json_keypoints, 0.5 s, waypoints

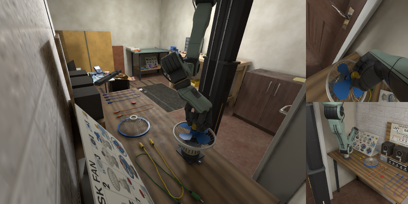R 344 454 965, 0 0 -100, -54 84 0, 22, tips 19 36 148, 31 78 149, 8 76 150, -13 48 79. Camera 653 840 1301, -27 -85 -46, -96 29 3
{"arm": {"points": [344.1, 454.4, 1085.1, 355.2, 436.2, 965.1, 332.5, 471.5, 965.0], "thumb": [19.1, 36.3, 148.5], "index": [30.8, 78.5, 149.4], "middle": [8.2, 76.3, 149.9], "ring": [-13.3, 48.1, 79.4]}}

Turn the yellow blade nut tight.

{"arm": {"points": [341.8, 453.1, 1084.9, 339.2, 440.9, 964.9, 343.7, 465.1, 964.9], "thumb": [21.0, 50.2, 144.2], "index": [29.5, 70.1, 147.6], "middle": [8.1, 67.3, 146.7], "ring": [-13.3, 48.5, 73.4]}}
